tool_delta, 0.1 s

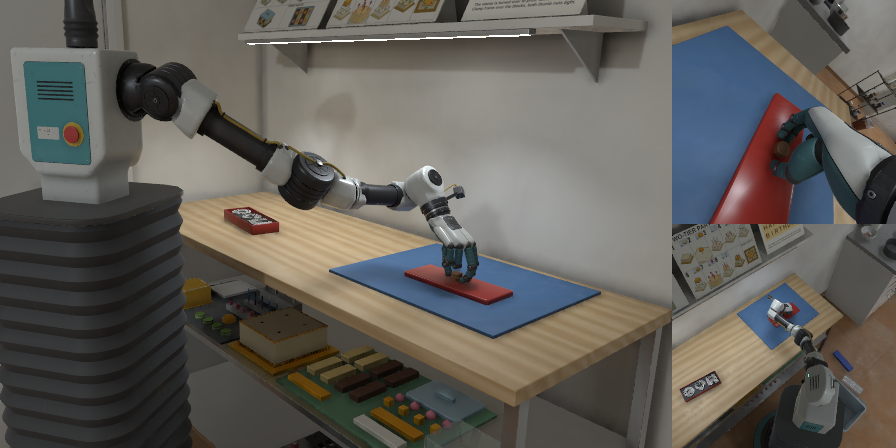R 288 464 1377, 0 100 0, 60 0 -80, 36, tips 15 21 124, 24 72 125, 6 72 125, -10 40 66, -21 39 60. Base. Camera 500, 0 25 97, 100 -1 0

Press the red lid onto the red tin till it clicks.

R500500500500500500499t500500500i500499500m500500499r500500500l501500500 B500500500
